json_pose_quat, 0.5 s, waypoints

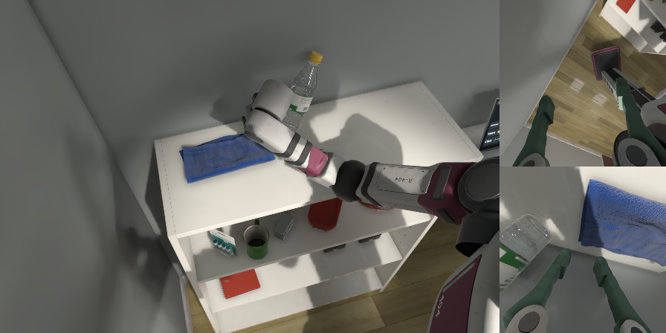R 564 -376 1121, 37 -40 -84, 74 68 0, 39. L 271 288 1315, 0 0 -100, 0 -100 0, 100. Camera 281 205 1802, 29 -53 -80, -90 -43 -4
{"right": {"position": [0.564, -0.376, 1.121], "rotation": [0.261, 0.386, 0.877, -0.115], "gripper": 0.039}, "left": {"position": [0.271, 0.288, 1.315], "rotation": [0.000, -1.000, 0.000, 0.000], "gripper": 0.100}}

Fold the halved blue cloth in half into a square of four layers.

{"right": {"position": [0.553, -0.365, 1.074], "rotation": [0.262, 0.390, 0.875, -0.116]}, "left": {"position": [0.271, 0.287, 1.315]}}
